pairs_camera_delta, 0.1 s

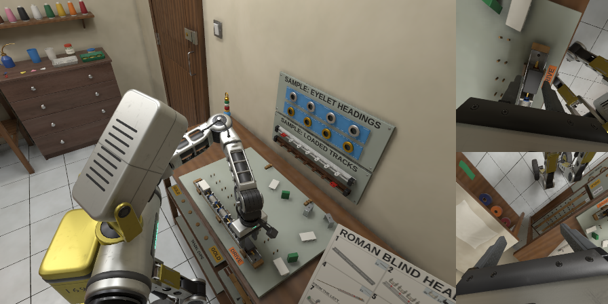R 11 377 401, 1 77 64, -11 -63 77, 110. L 69 301 856, 2 77 64, -83 37 -42, 43. Base. Camera 862, -1 -77 -64

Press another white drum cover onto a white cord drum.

R: position x=+0 y=+0 z=+0 | L: position x=+17 y=-2 z=-15 rotation rx=-0.2 ry=-9.4 rz=-7.8 grip=+24
